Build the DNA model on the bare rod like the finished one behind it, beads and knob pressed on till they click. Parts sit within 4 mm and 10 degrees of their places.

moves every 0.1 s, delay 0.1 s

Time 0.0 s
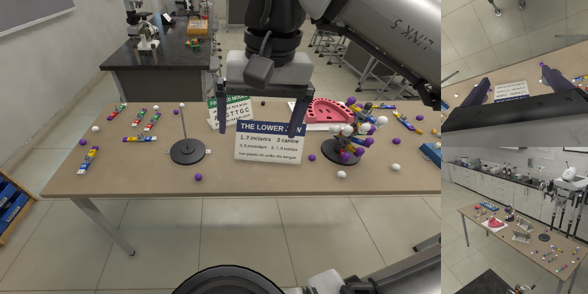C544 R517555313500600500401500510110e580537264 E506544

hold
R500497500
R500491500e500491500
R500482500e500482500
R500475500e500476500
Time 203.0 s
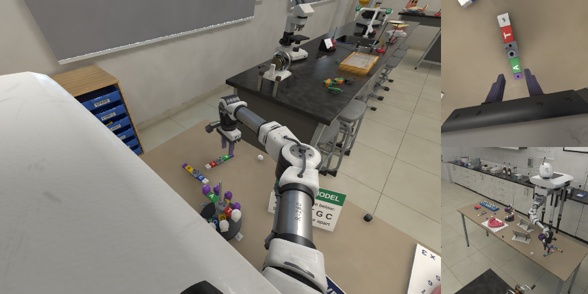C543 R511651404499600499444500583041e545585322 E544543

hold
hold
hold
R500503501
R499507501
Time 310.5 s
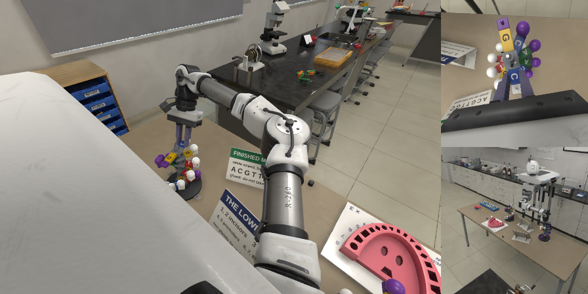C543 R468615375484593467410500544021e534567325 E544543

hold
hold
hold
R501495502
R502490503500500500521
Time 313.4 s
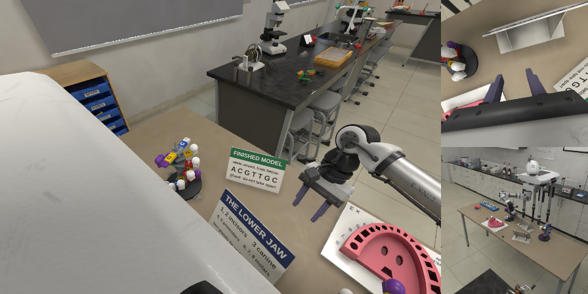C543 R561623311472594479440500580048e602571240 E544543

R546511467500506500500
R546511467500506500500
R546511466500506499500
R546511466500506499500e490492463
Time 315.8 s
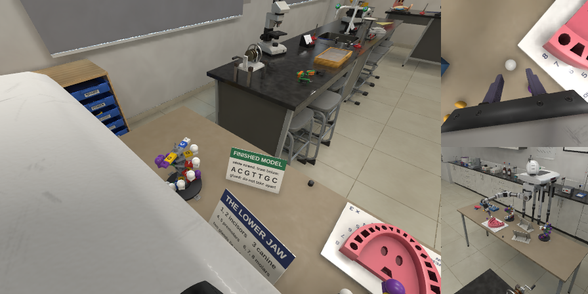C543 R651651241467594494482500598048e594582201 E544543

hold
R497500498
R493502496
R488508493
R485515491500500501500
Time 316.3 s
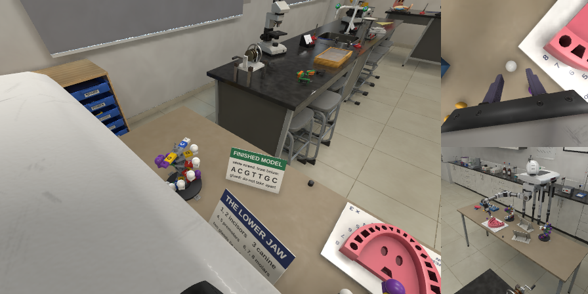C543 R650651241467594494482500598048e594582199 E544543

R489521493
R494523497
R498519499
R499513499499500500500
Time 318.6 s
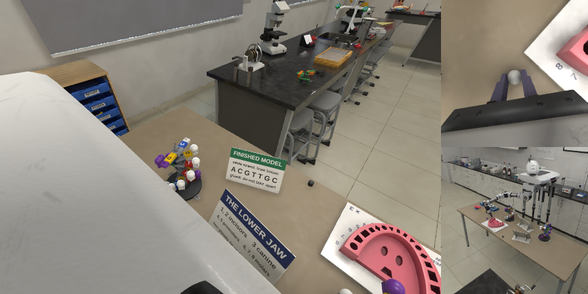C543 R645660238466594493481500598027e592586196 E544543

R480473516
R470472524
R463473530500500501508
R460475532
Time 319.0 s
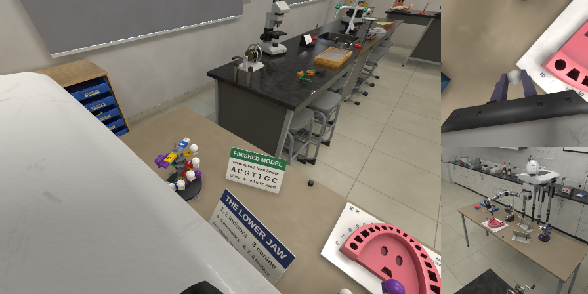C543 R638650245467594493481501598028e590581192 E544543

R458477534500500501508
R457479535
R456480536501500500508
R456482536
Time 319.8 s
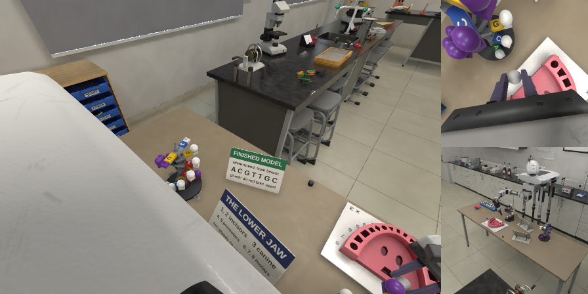C543 R603633274467594494482500598028e591573194 E544543

R456485536500500501500
R456485536
R456486536
R455486536
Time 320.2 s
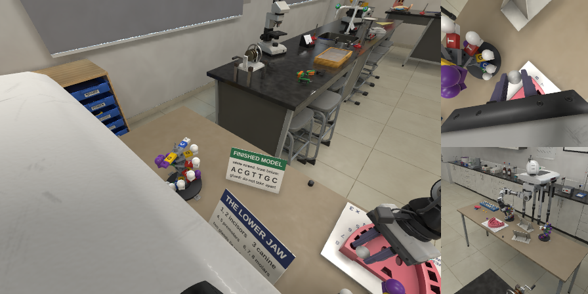C543 R585627289466594493481500598028e596570204 E544543

R455487536e510489538
R455487536e508486542
R456488536500500500500e507489544
R456488536e505491547
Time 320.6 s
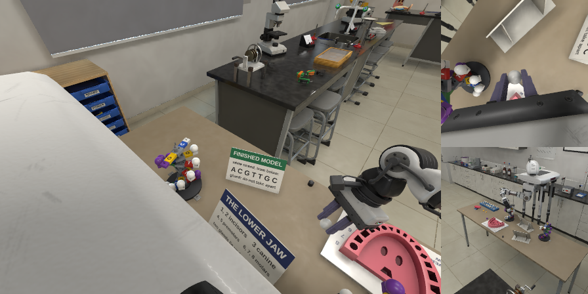C543 R567621304466594494481500598028e600565220 E544543

R456488537
R455489537
R455490537
R455490536
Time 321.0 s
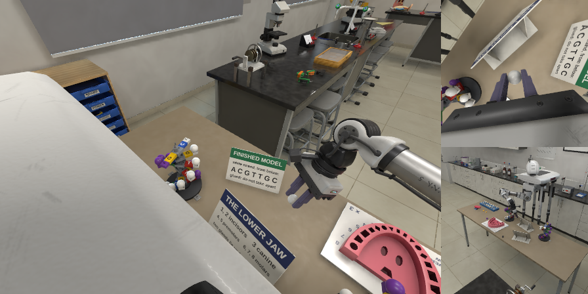C543 R551617318466594493481500598028e601561241 E544543

R455490536
R455490537
R455490537e481489552
R455491536
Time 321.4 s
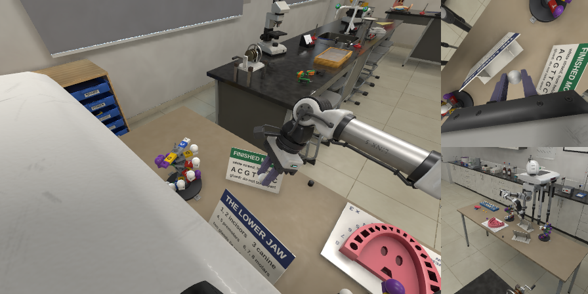C543 R530612335466594494481500598028e596558263 E544543

R455491536500501500500
R455491537
R455491537500500500500
R455492537
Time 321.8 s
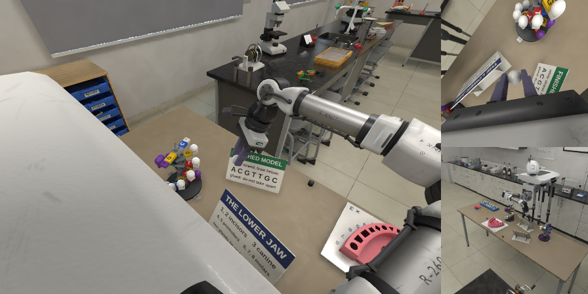C543 R512608351466594494482500598028e586554284 E544543

R455492537
R455492537
R456492536
R457492535500500501500
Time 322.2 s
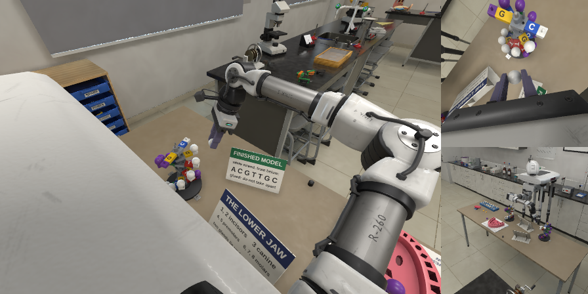C543 R495605365466594493482501598028e570553303 E544543

R463495531
R470498525
R481502517e478499512
R490505509e488499506
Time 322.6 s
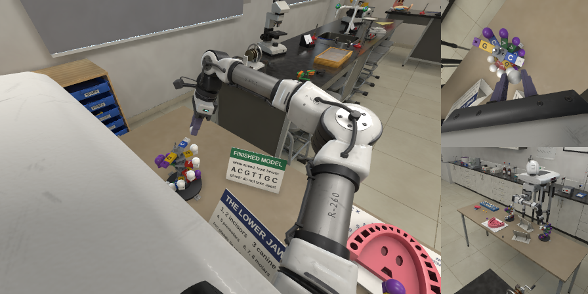C543 R478603379466594493482501598028e554555315 E544543

R497505504e496500502
Re499502501
R500500500
hold
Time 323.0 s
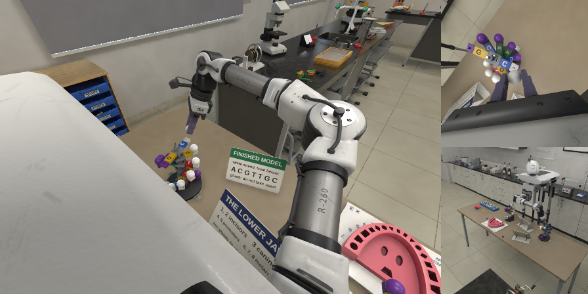C543 R475604382466594493482500598028e550554316 E544543

hold
hold
hold
R497501499500500499490
R494503497
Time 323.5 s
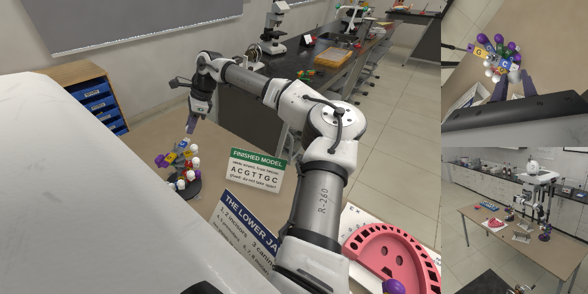C543 R475604382466594493482500598028e550554316 E544543

R490508496500500500500
R490513496
R493515498
R498513499
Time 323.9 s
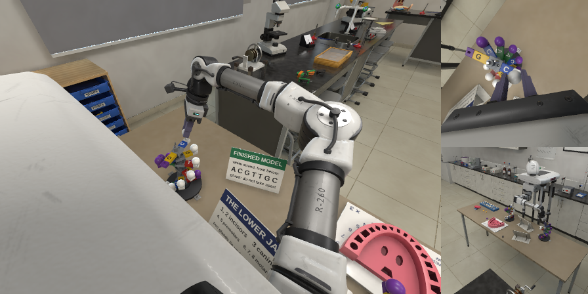C543 R471608381466594493482500598027e549555317 E544543

R500511500
R500509500499500501500
R500508501497500502500
R500507501495500502500
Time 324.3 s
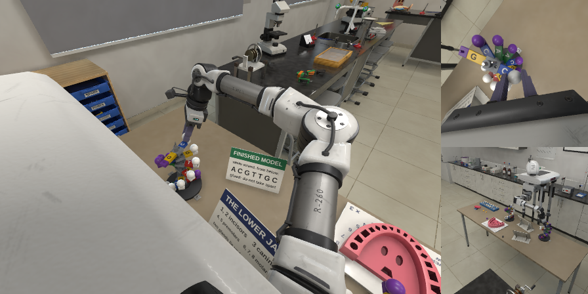C543 R471612381465593492482501598027e550558318 E544543

R500509501496500502500
R501513500497500501500
R501517500
R501519500
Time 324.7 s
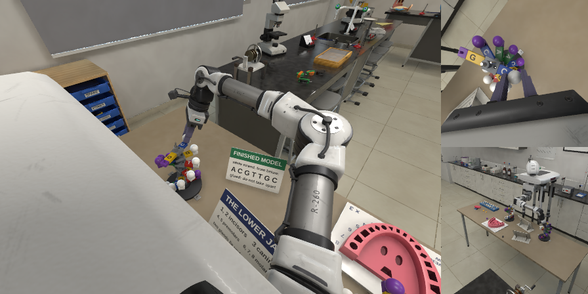C543 R471614381462592488482505598027e549561319 E544543

R501519500
hold
hold
hold
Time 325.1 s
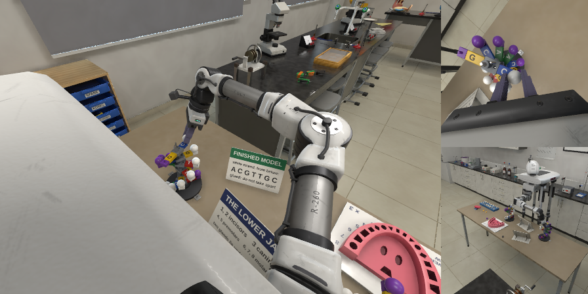C542 R471614382461591488482505598027e549562320 E544543

R501519500
R501520500
R501520500
hold
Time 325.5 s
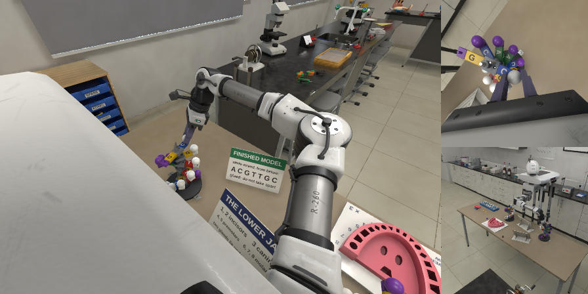C542 R471614382461591488482505598027e549562320 E544543

R501519500
hold
hold
R501515500
R501512500
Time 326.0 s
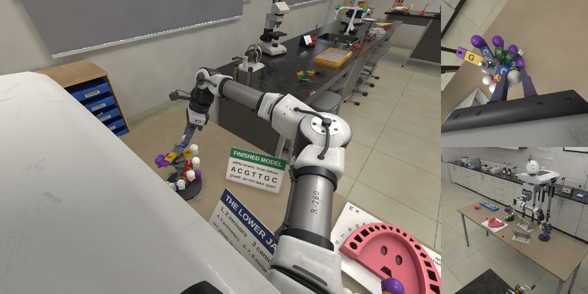C542 R471615382461591488482505598027e549563320 E544543

R501506500
R501500500500500498500
R501497500502500497500
R501494499504500497500
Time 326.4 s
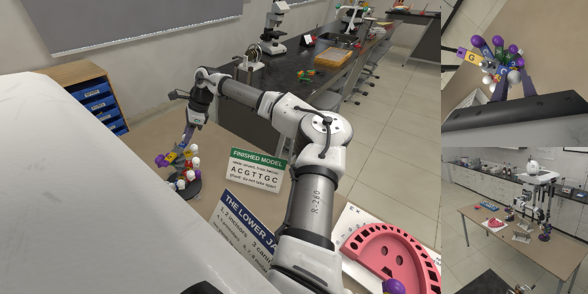C543 R471614381463592489482504598027e549561319 E544543

R501493499504500498500
R500494500503500499500
R500497500501500499500
hold
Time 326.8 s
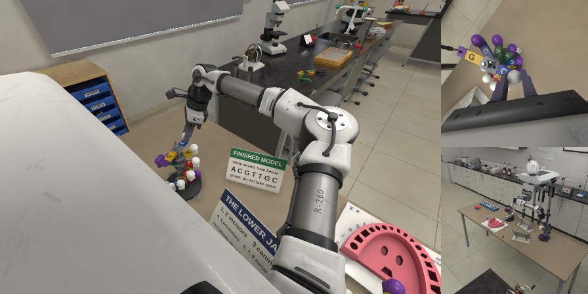C543 R471612381466594494482500598027e550558318 E544543

hold
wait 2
R500503500
R500505500500500500510
hold
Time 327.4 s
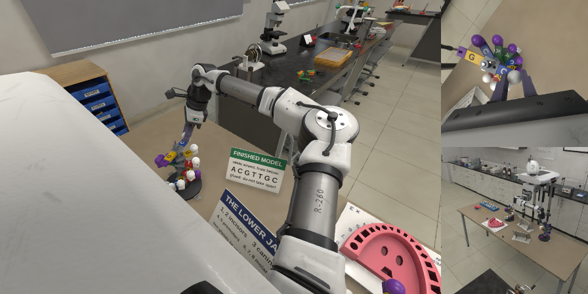C543 R471612381466594494482500598027e550558318 E544543

R500502500
hold
hold
hold
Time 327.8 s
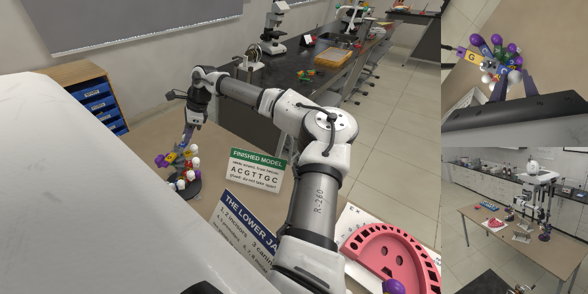C543 R471613381466594494482500598037e550559318 E544543

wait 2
R501496500
R504490501500500500510
R508483501
R512479499500501500500
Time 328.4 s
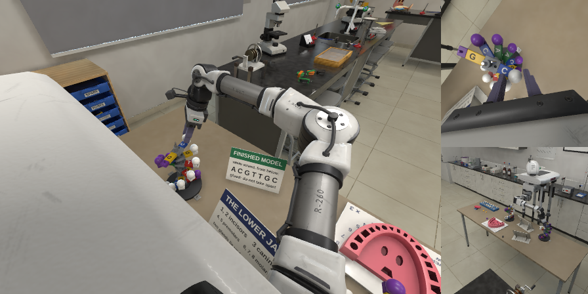C543 R472611381466594494482500598037e550558317 E544543

R522482493500503500500
R532488486500505500500
R542494478500505500500
R547499473500505500500e544491465
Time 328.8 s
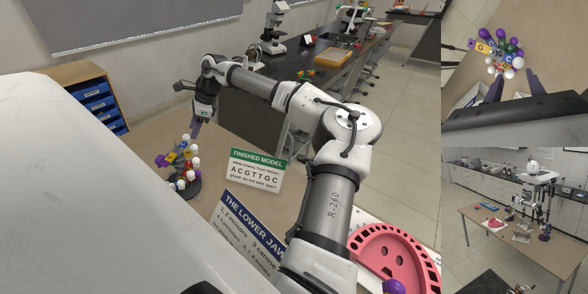C543 R480604378466594495486500599047e557554312 E544543

R549504470500506500500
R549507470500506500500
R549509470500505500500
R548510470499505500500
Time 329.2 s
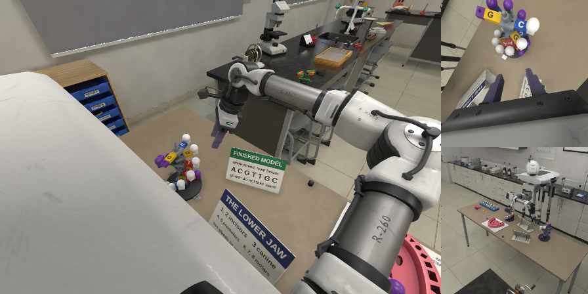C543 R500605366466594498494499600047e575552297 E544543

R548510469499505500500
R548510469499505500500
R548511469500505500500
R548512470500505500500e522502450
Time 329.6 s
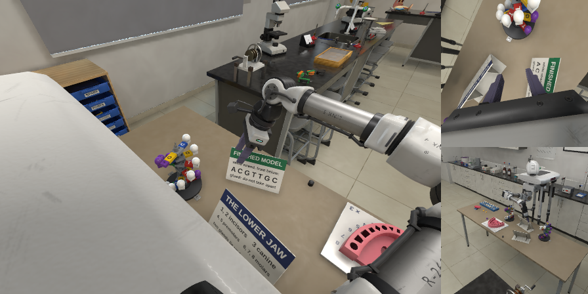C543 R519610353465594501501500600047e589554278 E544543

R548512470500506499500e518502450
R547511470499506499500e516506450
R547511469499505500500e513508450
R548512469500505500500
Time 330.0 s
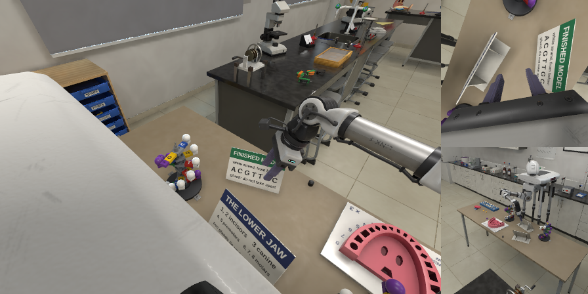C543 R539614340466594504510500600047e598556257 E544543

R548512469500505500500
R548512470500505500500
R548512470499505500500
R548512470499505499500
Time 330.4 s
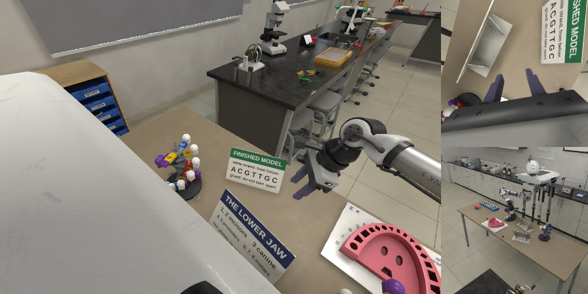C543 R559619327466594506517500599047e601560237 E544543

R548512469500505499500
R547511469500505500500e495507461
R548511469500506500500e493505465
R548512470500505500500
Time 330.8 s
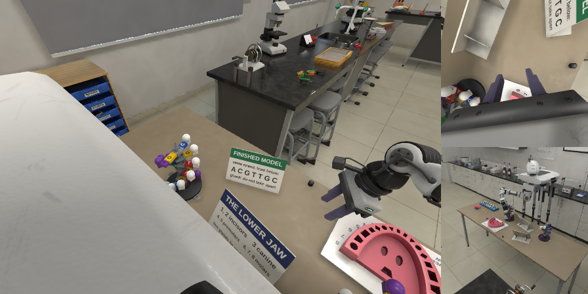C543 R578624313466594509524500597047e599564219 E544543

R548512470500505499500
R548512470500505499500
R548512469499506500500
R548512469500506500500
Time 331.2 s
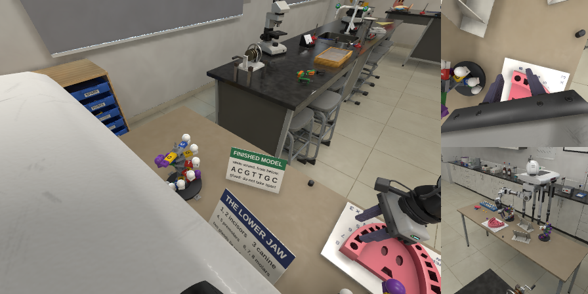C543 R598629300468594511531500595047e596567207 E544543

R548512470500505500500
R548512470500505499500
R548512470499505499500
R547512469500506500500
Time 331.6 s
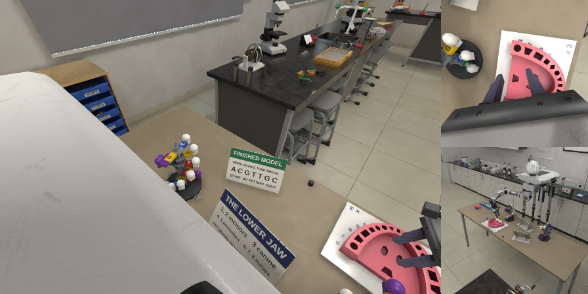C543 R617633287468594514539500592047e594571201 E544543

R548512470500506500500
R548513469500505500500
R548514470500505499500
R547515470499505499500
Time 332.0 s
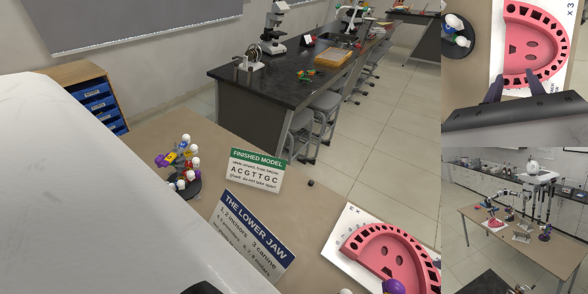C543 R637638274469594516546500589047e594575200 E544543

R546515471499506499500
R544516473500506500500
R539516476500505499500
R531516481500504499500
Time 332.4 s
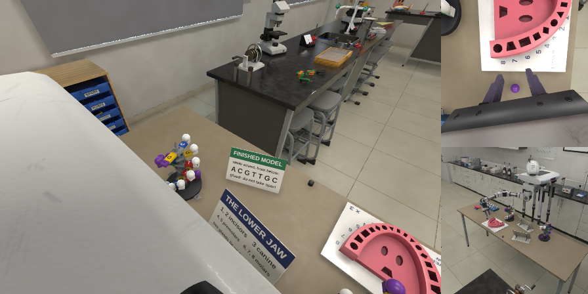C543 R656644261470594518553500585047e597579206 E544543

R519513489
R510511495500502500500
hold
R501502500
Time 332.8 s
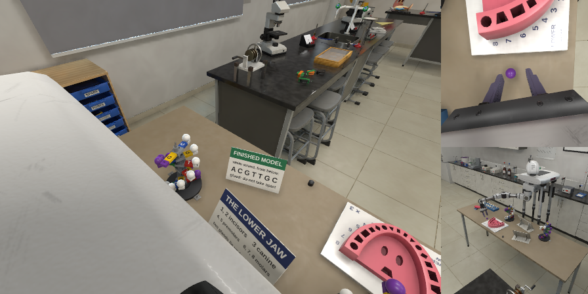C543 R665650255471594520556500583047e599583212 E544543

hold
hold
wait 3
R501500501
hold
